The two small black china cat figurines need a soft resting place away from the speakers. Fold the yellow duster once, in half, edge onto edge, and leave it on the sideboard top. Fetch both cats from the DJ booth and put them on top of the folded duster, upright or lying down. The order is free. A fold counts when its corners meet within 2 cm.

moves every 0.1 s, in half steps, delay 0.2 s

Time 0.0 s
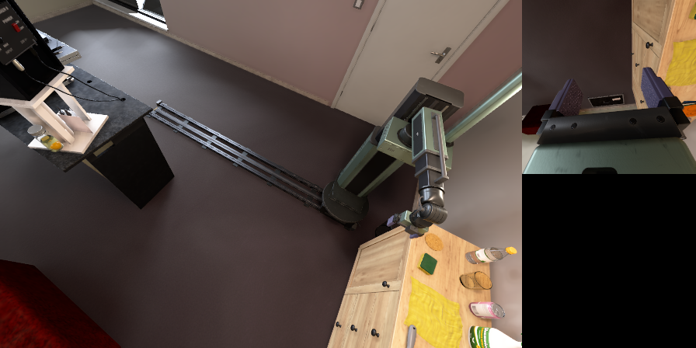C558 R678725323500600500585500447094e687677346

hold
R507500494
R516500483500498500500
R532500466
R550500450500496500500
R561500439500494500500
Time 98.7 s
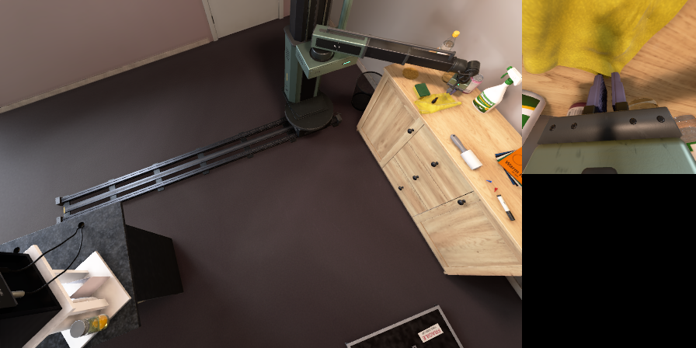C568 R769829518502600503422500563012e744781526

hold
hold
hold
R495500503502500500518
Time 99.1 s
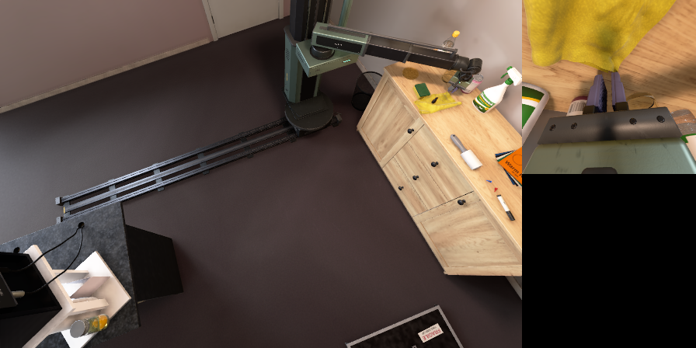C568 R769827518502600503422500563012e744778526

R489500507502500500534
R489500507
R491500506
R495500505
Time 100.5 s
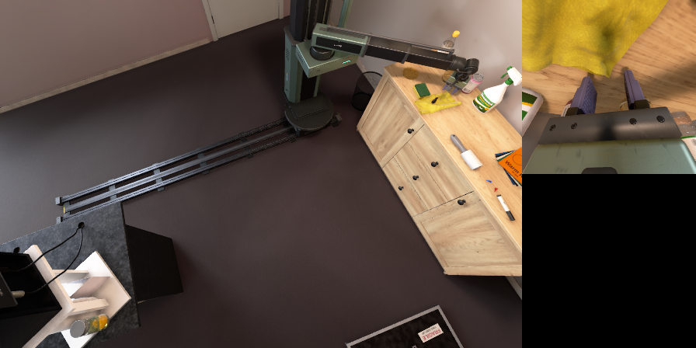C568 R766829520502600504422500563046e742779527

hold
hold
hold
hold
hold
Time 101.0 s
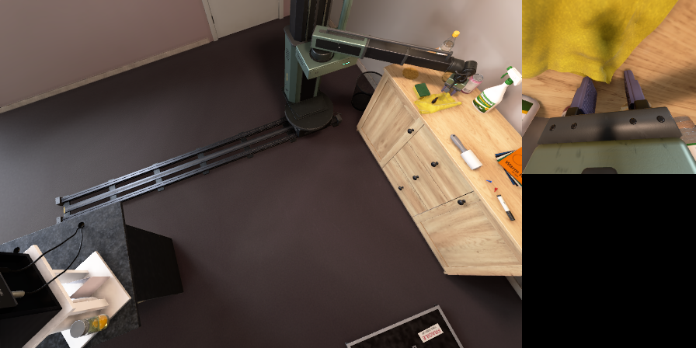C568 R766832520502600504422500563046e742783527

R500502500
R500504500
R500506500
R500508500
R500508500
R500506500
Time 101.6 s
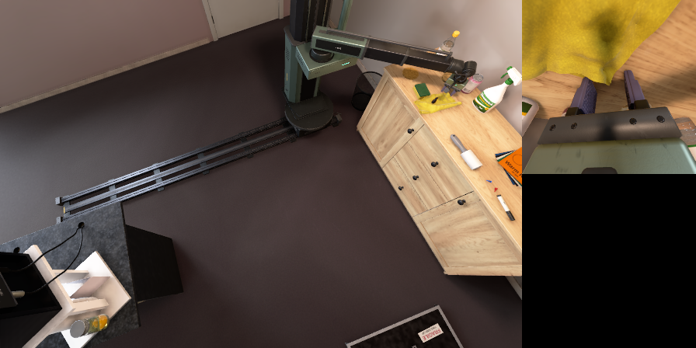C568 R766833520502600504422500563046e742784527

R500500500
hold
hold
hold
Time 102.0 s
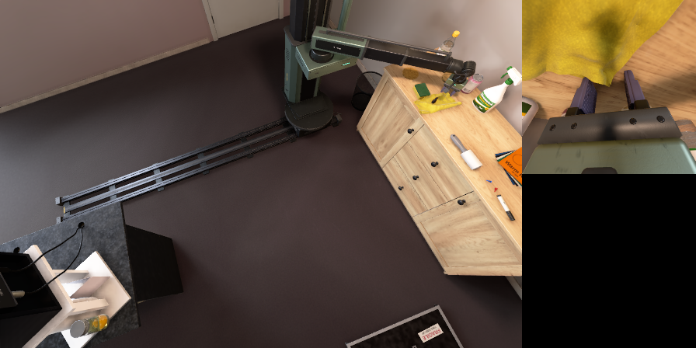C568 R766833520503600502422501563046e742784527

hold
R500500500502500501494
R500500500502500501488
hold
R500500500500500500482
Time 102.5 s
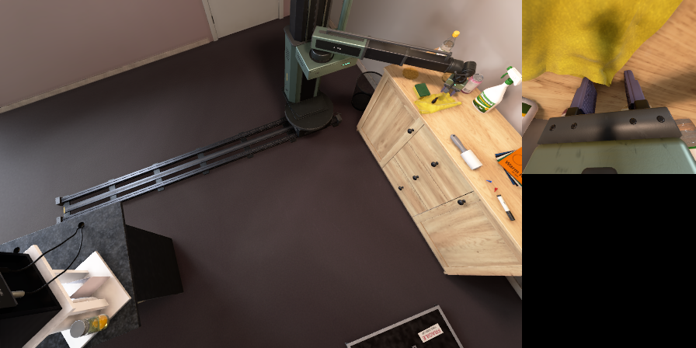C568 R766833520502600503422500563046e742784527

hold
hold
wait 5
R500496500
R500482500e501482498
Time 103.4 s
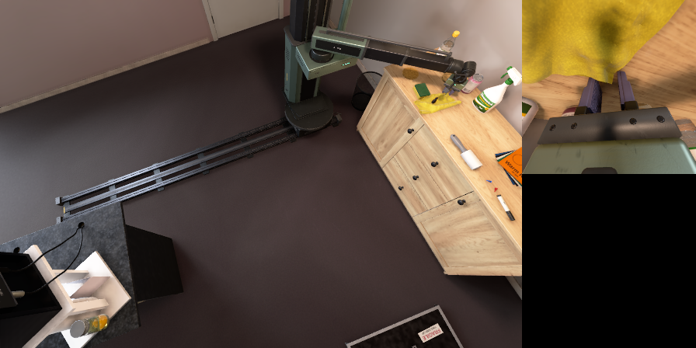C568 R766833520503600503422500563028e742784527

R500466502e501466498
R500452502e500458500
R500448500e500456498
R500448500e500456498
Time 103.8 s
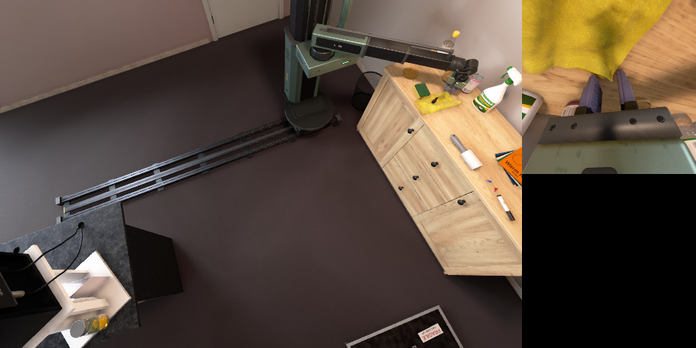C568 R766828520503600503422500563028e742780527

R500456500e500458500
R500472500e500472500
hold
hold
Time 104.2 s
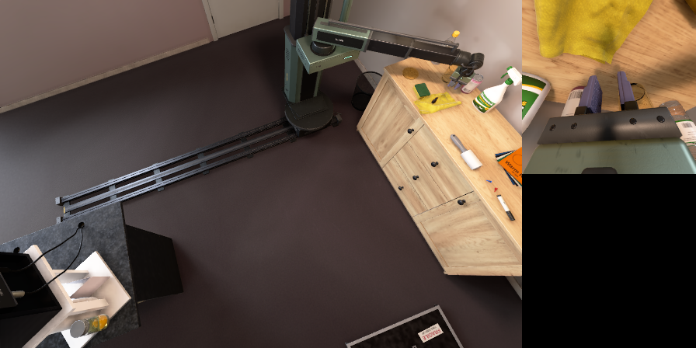C568 R766818520502600504422500563028e742770527

hold
hold
hold
R500492500e500492500
R500480500e500480500
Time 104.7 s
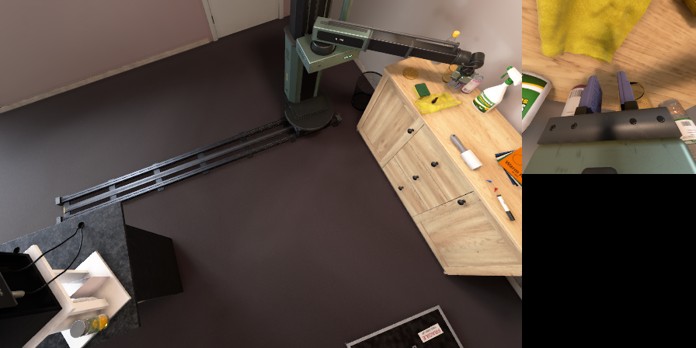C568 R766818520502600504422500563028e742769527

R500466500e500466500
R500454500e500460498
R500444500e500456498
R500444500e500456498
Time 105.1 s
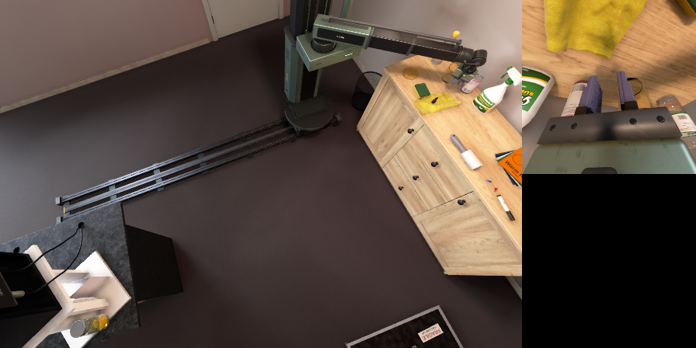C568 R766813520502600504422500563028e742765527

R500444500e500458500
R500444500e500458500
R500444500e500458500
R500444500e500458500
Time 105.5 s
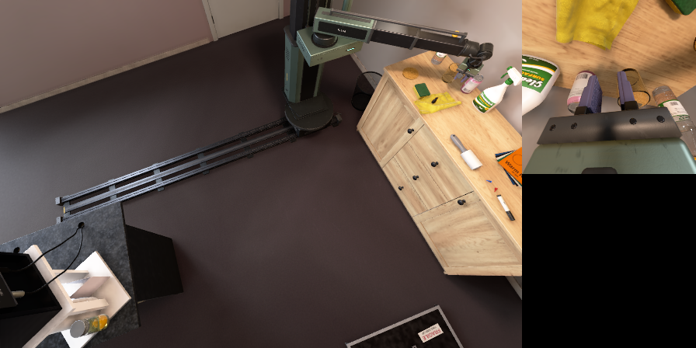C568 R766804520503600504422500563028e742755527

R500444500e500458500
R500446500e500458500
R500448500e500458500
R500458500e500458500
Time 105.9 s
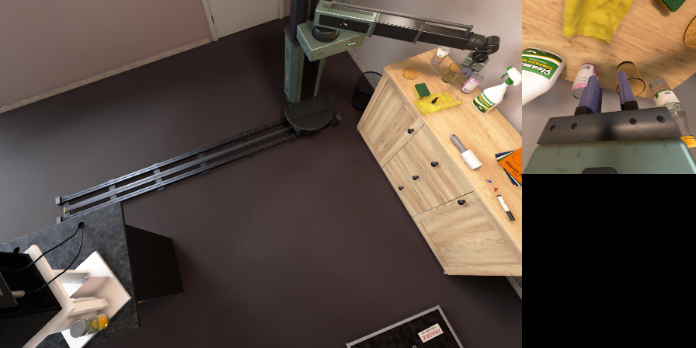C568 R766792520503600504422500563028e742745527

R500472500e500472500
hold
hold
R484502496500508498500
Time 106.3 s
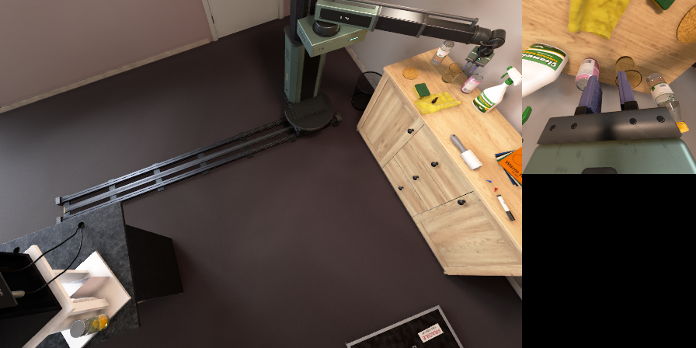C568 R766785520502600503422500563028e742736527

R467500492501516496503
R445500487500524494500
R432500482498532492505
R425498480498536490500
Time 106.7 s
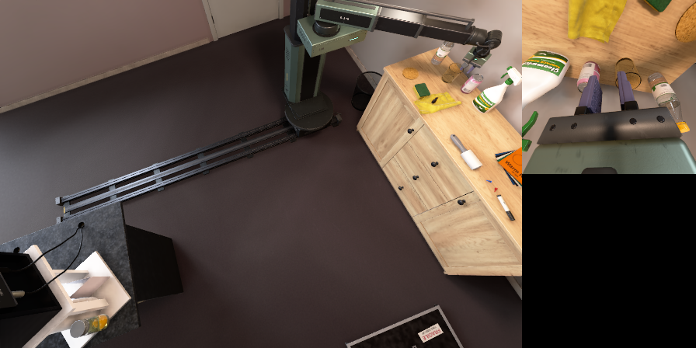C568 R761785518505600503428501569028e737736526

R425498480499536490500
R425498480499534490500
R425498480499534490504
R423496480500534492500
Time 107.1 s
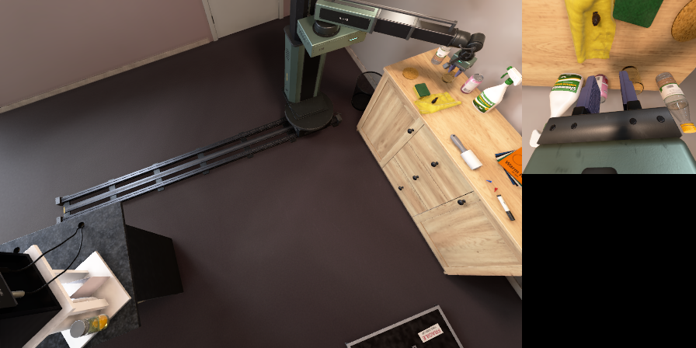C568 R744785514513599500450506586033e718737525

R425498480498536492500
R425498480498536490500
R425496480499534490504
R423496480500534492500
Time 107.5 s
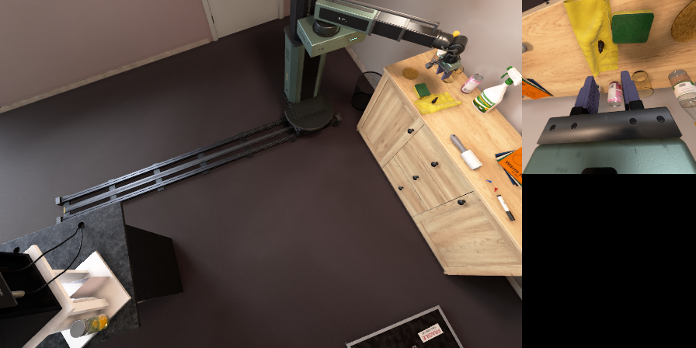C568 R727784509520598495476510597037e698737524

R423496480498536492500
R425496480498536490500
R424496478498534490504
R424496478500534492500
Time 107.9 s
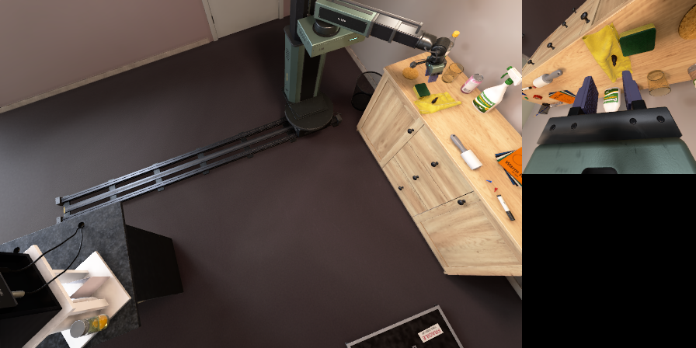C568 R712783505524596489500511599041e679736524

R423496480500536492500
R423496480498536492500
R423496480498534490504
R422496478498534490500
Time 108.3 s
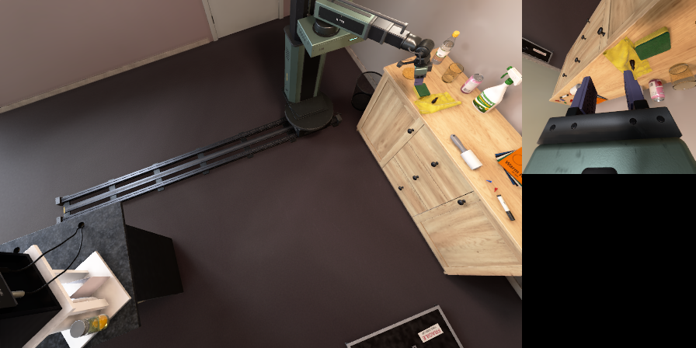C568 R695783501527594482528511595045e662736525

R422494478500536492500
R423494480500536492500
R422496478498534490504
R422496478498534490500
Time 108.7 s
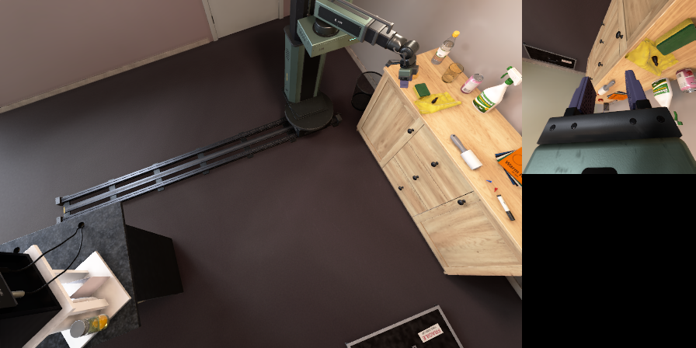C568 R675781495528592472557507582049e646736526

R423496480498536492500
R423494480498536492500
R425494480500534492503
R440496482500526494500
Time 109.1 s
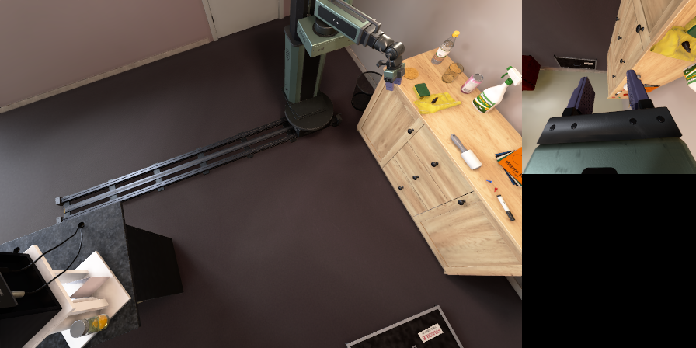C568 R660780491526590465575504566053e631737527

R460498488499518496500
R480500495498510499500
hold
hold
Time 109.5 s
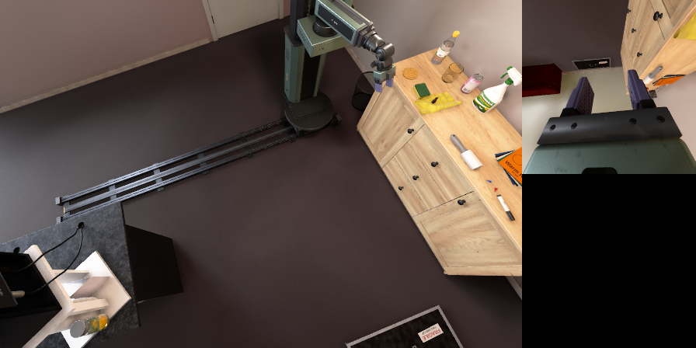C568 R646779487523588459587499549056e621736528

hold
hold
B500497500
B500493500
B500488500
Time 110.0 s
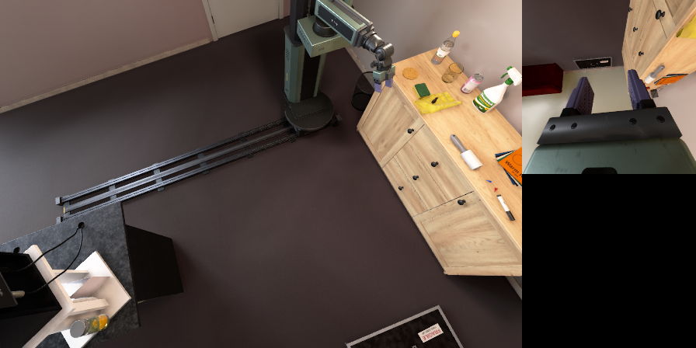C568 R646780487523588458588500548056e620737528

B501482500
B501477500
B501473500
B501468500
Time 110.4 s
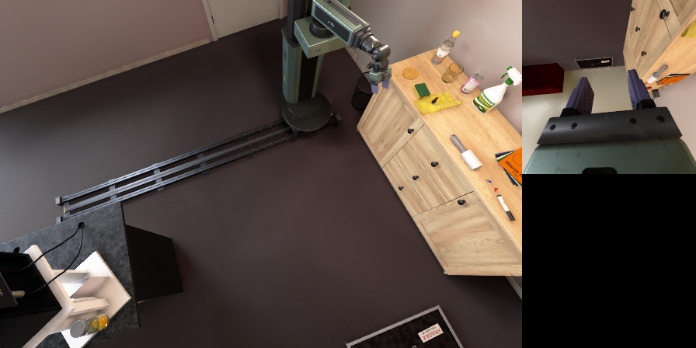C568 R640780485523588458588500548056e616737526

B501463500
B502459499
B502455499
B502452500
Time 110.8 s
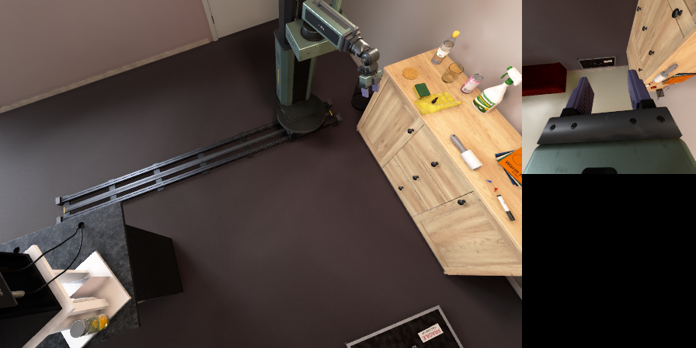C568 R626779480523588458588500548056e602737521

B501448500
B502444500
B503441500
B502439500
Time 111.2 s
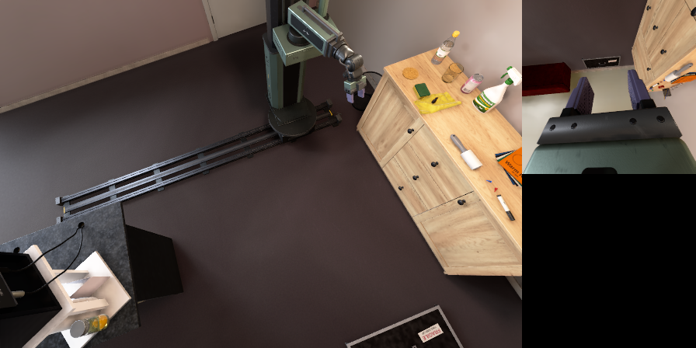C568 R605780472523588458588500548056e582737514

B502436499
B502433499
B503431500
B503430500
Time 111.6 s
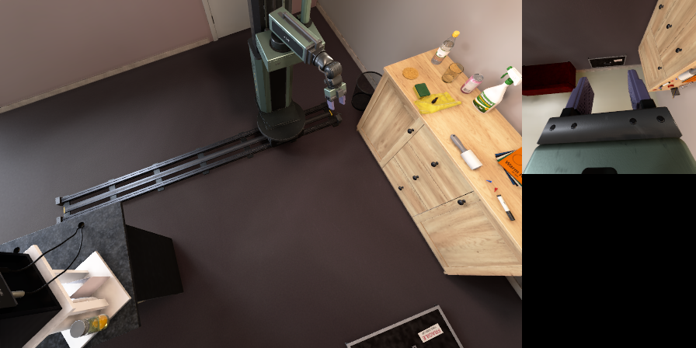C568 R582780463523588458588500548056e556737504

B503430500
B503429499
B502428499
B503427500
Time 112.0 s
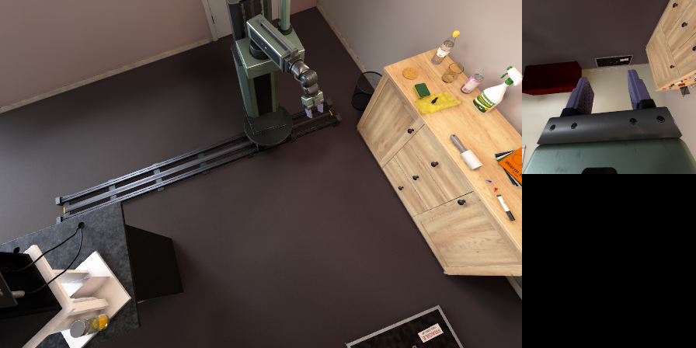C568 R549780450523588458588500548056e527737492

B503428500
B503429500
B503430500
B503431499
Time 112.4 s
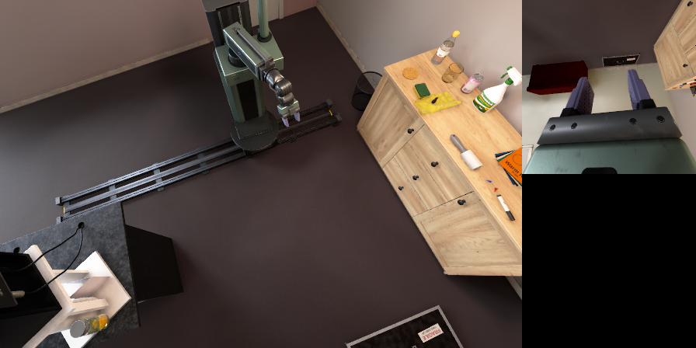C568 R518780438523588458588500548056e496737481

B503432499
B502435500
B503437500
B503440500
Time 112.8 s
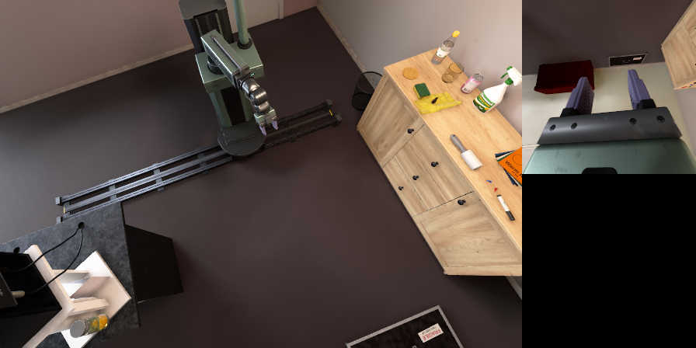C568 R489780427523588458588500548056e467737469

B502443500
B502446499
B502449499
B502453500
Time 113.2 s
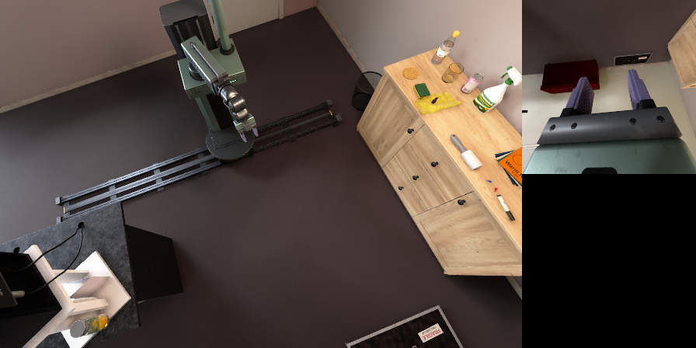C568 R464779418523588458588500548056e442737460

B502457500
B502462500
B502466500
B501470500
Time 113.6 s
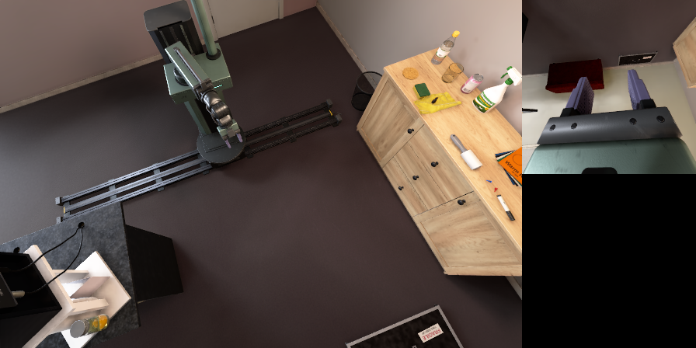C568 R445780410523588458588500548056e421737452

B501475500
B501480500
B500485500
B500490500
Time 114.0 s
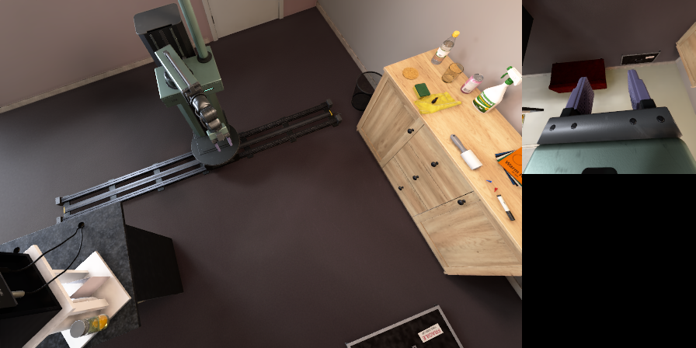C568 R433780406523588458588500548056e409737447

hold
B501498500
B501495500
B500490500
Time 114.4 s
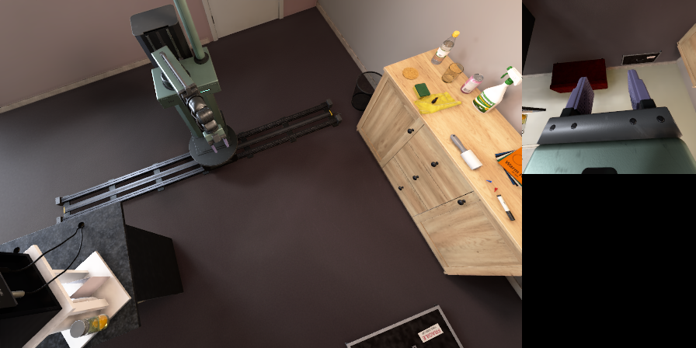C568 R429780404523588458588500548056e404737445

B500485500
B501479500
B501474500
B501470500
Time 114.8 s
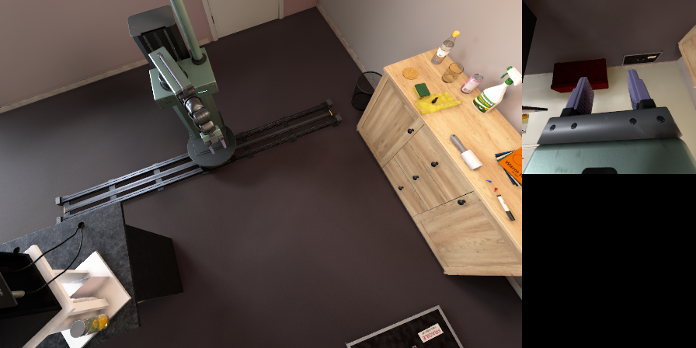C568 R425780403523588458588500548056e401737444

B502466500
B502462500
B502458499
B502454499
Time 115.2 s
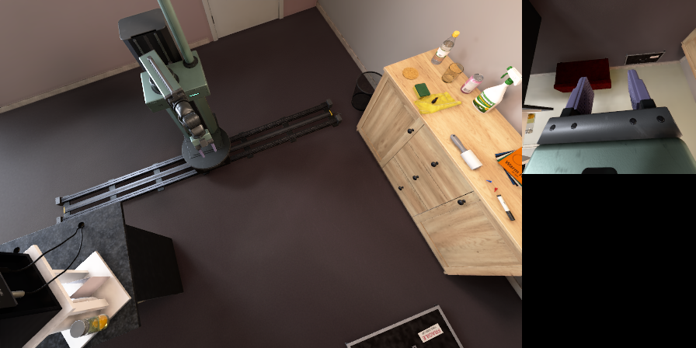C568 R414780398523588458588500548056e388737439

B502450500
B502447500
B503443500
B503440500
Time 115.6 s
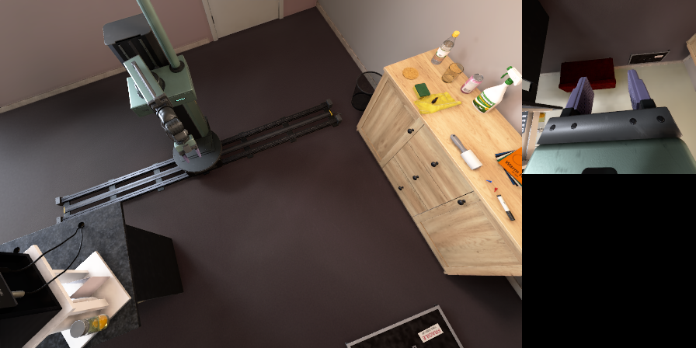C568 R391780390523588458588500547056e369737432

B502438500
B503436500
B504433500
B503431500
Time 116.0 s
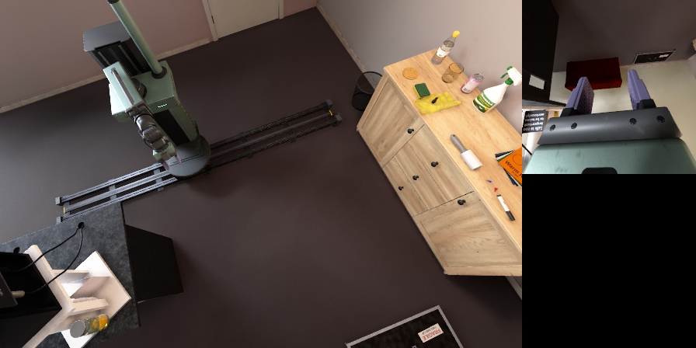C568 R366779380523588458588500547056e344737422

B503430500
B503429500
B503428500
B504428500
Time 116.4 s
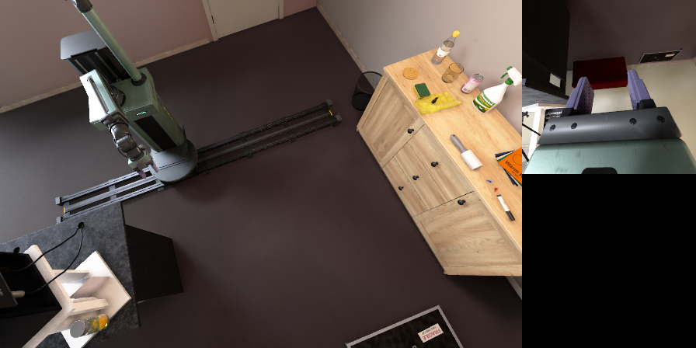C568 R337780369523588458588500547056e315737411

B503428500
B503427500
B504428500
B503429500
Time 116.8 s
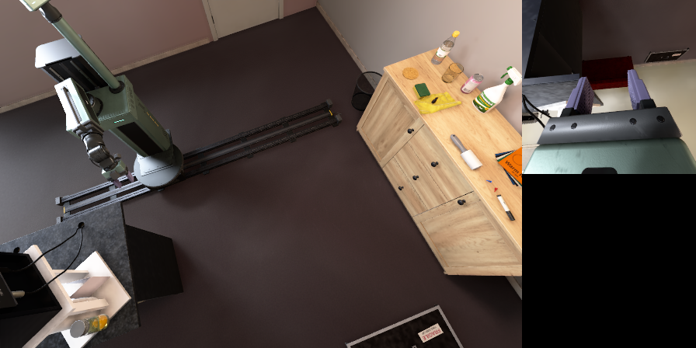C568 R310780359523588458588500547056e285737400

B503431500
B503432500
B503434500
B503436500
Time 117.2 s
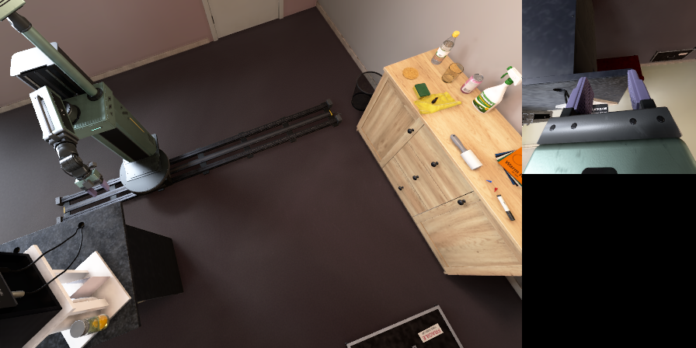C568 R277780346523588458588500547056e255737388

B502439500
B503441499
B503444499
B502448500
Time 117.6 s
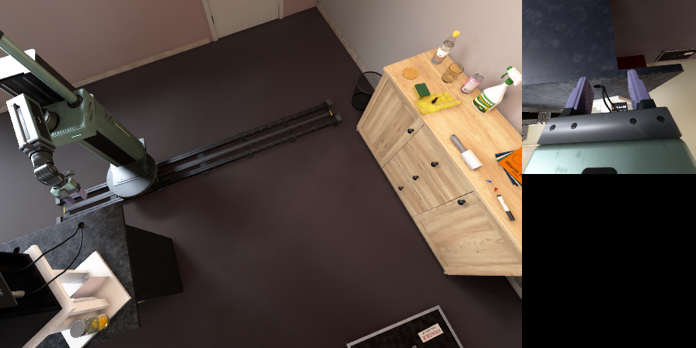C568 R250779336523588458588500547056e228737378

B502452500
B502456500
B502459500
B502463500
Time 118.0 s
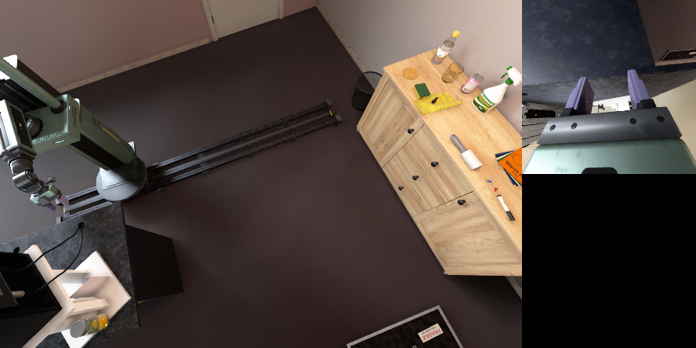C568 R231780329523588458588500547056e206737369

B502468500
B501473500
B501477500
B501482500
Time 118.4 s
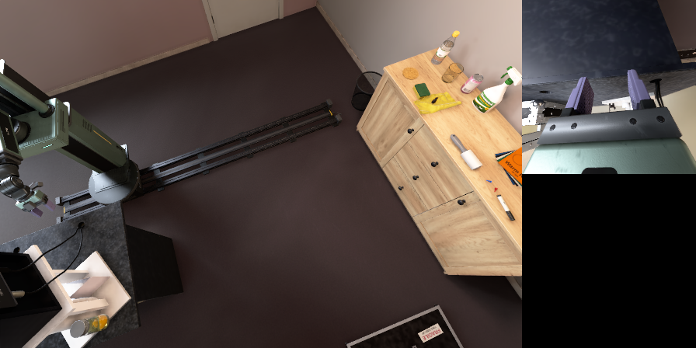C568 R214780322523588458588500547056e190737363

B500487500
B501492500
hold
hold
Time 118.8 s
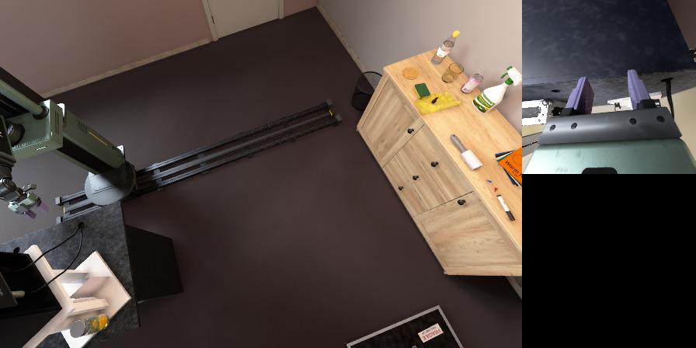C568 R207779319523588458588500547056e182737360

hold
hold
hold
hold
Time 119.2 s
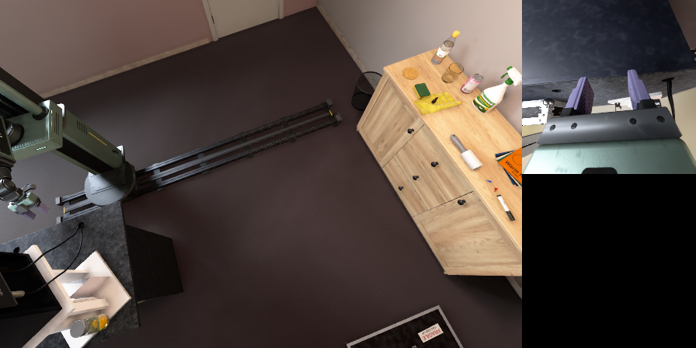C568 R207780319523588458588500547056e182737360

R504500484500496500500
R510500465500490500497
R517498438498484500500
R522498416498478499500
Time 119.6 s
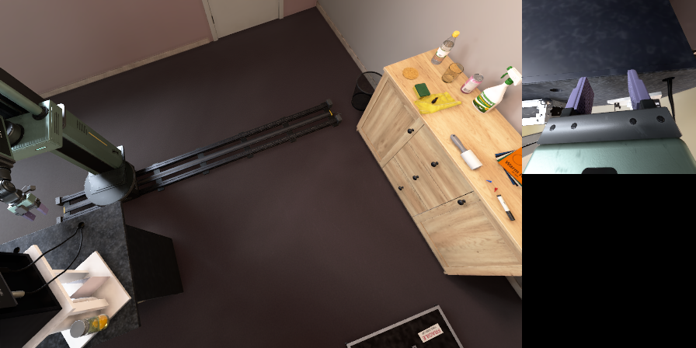C568 R208780317524588459587500549056e182737359

R527498404498474499500
R528498400496474499500
R528496398496472499500
R528498398498472499496
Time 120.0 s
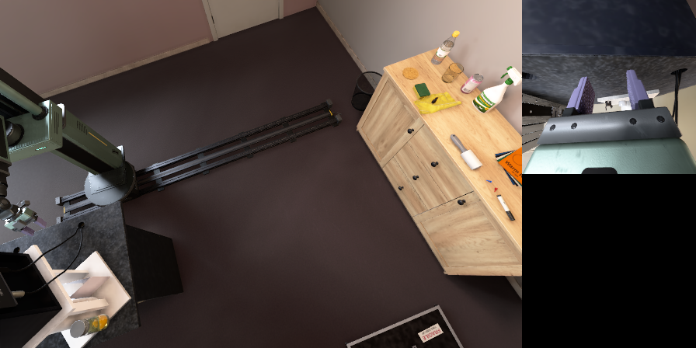C568 R212779301530587462578500562053e185737341

R528498398498474499500
R528498400498474499500
R528496400496472499500
R528496398496472499497
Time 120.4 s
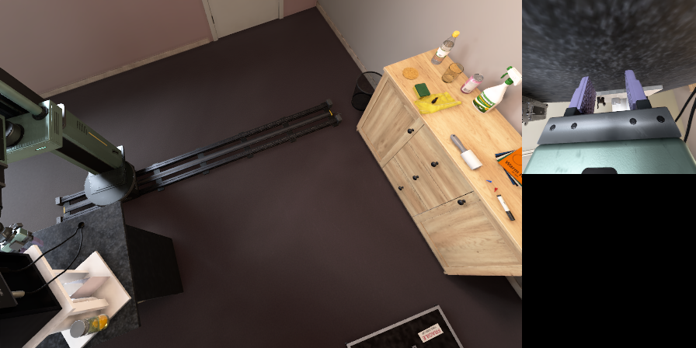C568 R219779275539586468561501579049e189737316

R526498399498474499500
R528498400498474499500
R533498403498472499500
R537498410498472499500
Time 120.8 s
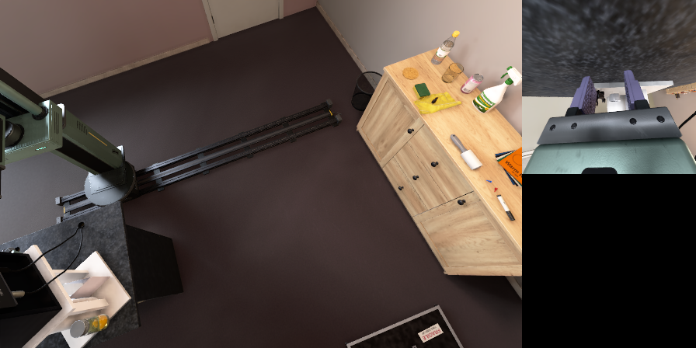C568 R226778252546585476543502590046e193737290

R544498421498470499500
R547498434498468499500
R542500452500474500500
R529500470500482500500
